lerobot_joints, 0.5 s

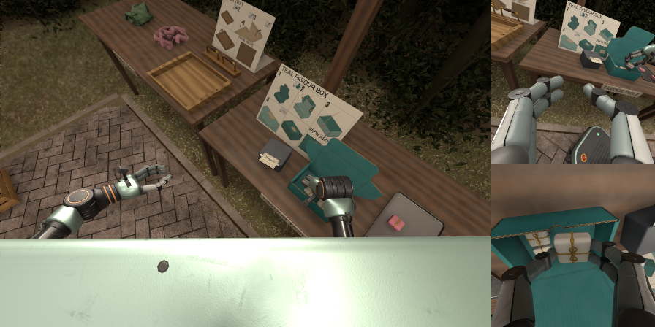R joints -21 2 118 -6 -78 -40, 380 -269 114, 34 -12 -93, 72 67 18, 45, tips 0 -32 145, 12 31 146, -12 31 146. L joints -30 49 100 129 -40 3, 407 287 206, 57 -73 -36, -71 -67 24, 30, tips 0 24 146, 12 -23 147, -12 -23 147. Torso joints 862. Base. Camera 116 1 825, 47 0 -88, -1 -100 0
{"right_j1.pos": -21.0, "right_j2.pos": 1.6, "right_j3.pos": 118.4, "right_j4.pos": -5.5, "right_j5.pos": -77.8, "right_j6.pos": -40.3, "right_grip.pos": 36, "right_thumb_x.pos": 0.0, "right_thumb_y.pos": -31.7, "right_thumb_z.pos": 145.4, "right_index_x.pos": 11.5, "right_index_y.pos": 31.0, "right_index_z.pos": 146.3, "right_middle_x.pos": -11.5, "right_middle_y.pos": 30.6, "right_middle_z.pos": 146.3, "left_j1.pos": -30.2, "left_j2.pos": 48.9, "left_j3.pos": 100.4, "left_j4.pos": 129.2, "left_j5.pos": -40.2, "left_j6.pos": 3.4, "left_grip.pos": 24, "left_thumb_x.pos": 0.0, "left_thumb_y.pos": 24.4, "left_thumb_z.pos": 145.8, "left_index_x.pos": 11.5, "left_index_y.pos": -22.9, "left_index_z.pos": 146.6, "left_middle_x.pos": -11.5, "left_middle_y.pos": -22.9, "left_middle_z.pos": 146.6, "t1.pos": 862.2, "forward.pos": 0.0, "left.pos": 0.0, "turn_left.pos": 0.0}

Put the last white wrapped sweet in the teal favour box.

{"right_j1.pos": -16.3, "right_j2.pos": 3.5, "right_j3.pos": 103.2, "right_j4.pos": -3.7, "right_j5.pos": -67.3, "right_j6.pos": -38.9, "right_grip.pos": 24, "right_thumb_x.pos": 0.0, "right_thumb_y.pos": -22.1, "right_thumb_z.pos": 143.1, "right_index_x.pos": 11.5, "right_index_y.pos": 24.1, "right_index_z.pos": 144.8, "right_middle_x.pos": -11.5, "right_middle_y.pos": 22.3, "right_middle_z.pos": 144.5, "left_j1.pos": -30.3, "left_j2.pos": 49.0, "left_j3.pos": 100.4, "left_j4.pos": 129.4, "left_j5.pos": -40.2, "left_j6.pos": 3.3, "left_grip.pos": 24, "left_thumb_x.pos": 0.0, "left_thumb_y.pos": 24.4, "left_thumb_z.pos": 146.0, "left_index_x.pos": 11.5, "left_index_y.pos": -22.9, "left_index_z.pos": 147.0, "left_middle_x.pos": -11.5, "left_middle_y.pos": -22.9, "left_middle_z.pos": 147.0, "t1.pos": 862.2, "forward.pos": 0.0, "left.pos": 0.2, "turn_left.pos": 0.0}
